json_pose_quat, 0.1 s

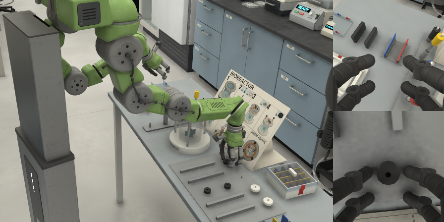R 575 -238 16, 0 0 -100, 27 96 0, 35, tips 18 -26 147, 18 26 147, -18 26 147, -18 -26 147. L 535 224 247, 64 17 -75, 25 -97 0, 32, tips 18 24 147, 18 -24 147, -18 -25 147, -18 24 147. Base. Camera -481 -1223 1033, 51 71 -49, 82 -57 3
{"right": {"position": [0.575, -0.238, 0.016], "rotation": [0.001, -0.134, -0.991, 0.001], "gripper": 0.035, "thumb": [0.018, -0.026, 0.147], "index": [0.018, 0.026, 0.147], "middle": [-0.018, 0.026, 0.147], "ring": [-0.018, -0.026, 0.147]}, "left": {"position": [0.535, 0.224, 0.247], "rotation": [0.047, -0.929, -0.118, -0.349], "gripper": 0.032, "thumb": [0.018, 0.024, 0.147], "index": [0.018, -0.024, 0.147], "middle": [-0.018, -0.025, 0.147], "ring": [-0.018, 0.024, 0.147]}, "base": [0.000, 0.000, 0.000]}

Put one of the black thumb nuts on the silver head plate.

{"right": {"gripper": 0.025, "thumb": [0.018, -0.020, 0.147], "index": [0.018, 0.021, 0.147], "middle": [-0.018, 0.021, 0.147], "ring": [-0.018, -0.016, 0.147]}, "left": {"position": [0.535, 0.225, 0.247], "middle": [-0.018, -0.024, 0.147]}}
